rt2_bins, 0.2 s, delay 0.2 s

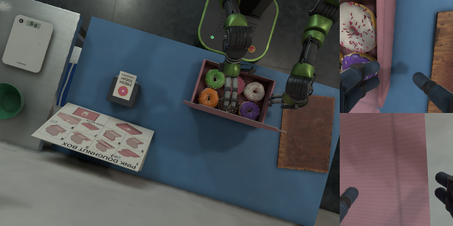R 625 -58 286, 94 20 -27, 27 0 96, 105, tips 0 -61 145, 12 60 147, -12 60 147. L 554 188 85, 20 -21 -96, 1 98 -21, 44, tips 0 31 146, 12 -30 146, -12 -30 147. Base. Camera 768 -239 1377, -3 -1 -100, -29 96 0

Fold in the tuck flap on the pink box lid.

0 146 127 128 128 128 128 43 128 128 128 128 128 128 128 128 128 128 127 120 128 128 128 167 128 128 128 128 128 128 128 128 128 128 128 128
